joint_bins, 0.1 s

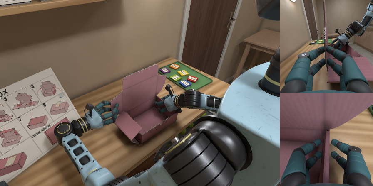R joints 4 29 -43 126 -16 -77 140, 466 -125 38, 77 -2 -64, 1 -100 5, 24, tips 19 -21 132, 19 20 131, -19 20 131, -19 -20 131. L joints 25 21 -8 70 113 -90 -3, 508 123 131, 0 -100 0, -99 0 -11, 0, tips 19 5 131, 19 -8 131, -19 -6 131, -19 7 130. Torso joints 753. Base. Camera 7 426 659, 59 -52 -61, -66 -75 1

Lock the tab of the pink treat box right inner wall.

126 129 130 131 130 129 130 55 128 128 128 128 128 128 128 128 128 128 128 128 128 128 128 129 128 128 128 0 128 128 128 128 128 128 128 128 128 128 128 128 128 128 128 128
